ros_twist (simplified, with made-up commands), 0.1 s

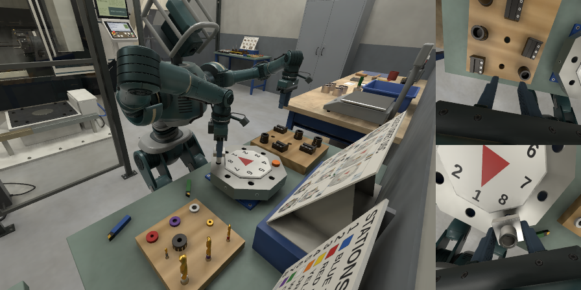R 311 -67 940, 0 0 -100, 60 -80 0, 46. L 387 337 1038, 0 0 -100, -14 -99 0, 36. Base. Camera 687 -593 1350, -51 69 -51, 79 61 4

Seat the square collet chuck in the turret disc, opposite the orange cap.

right_twist: {linear: {x: 0.002, y: 0.005, z: -0.056}, angular: {x: 0.00, y: 0.00, z: 0.00}}
right_gripper: {position: 0.036}
left_twist: {linear: {x: 0.000, y: 0.000, z: 0.000}, angular: {x: 0.00, y: 0.00, z: 0.00}}
left_gripper: {position: 0.036}
cmd_vel: {linear: {x: 0.000, y: 0.000}, angular: {z: 0.00}}
